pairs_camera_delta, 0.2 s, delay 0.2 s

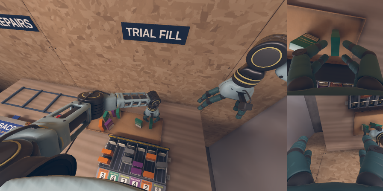R 288 47 413, 0 66 75, -95 -22 20, 112, tips 19 -66 131, 19 66 131, -19 66 131, -19 -66 131. L 53 163 750, 0 66 75, 100 6 -5, 30, tips 19 23 130, 19 -24 131, -19 -23 131, -19 24 131. Base. Head 17 49. Camera 785, 0 -66 -75

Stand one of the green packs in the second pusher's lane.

L: position x=+0 y=+15 z=+16 rotation rx=+0.0 ry=+0.4 rz=+0.5 grip=-8 thumb thumb_x=+0 thumb_y=-4 thumb_z=+0 index index_x=+0 index_y=+4 index_z=+0 middle middle_x=+0 middle_y=+4 middle_z=+0 ring ring_x=+0 ring_y=-4 ring_z=+0 | base forward=+0 left=+0 turn_left=+0.0
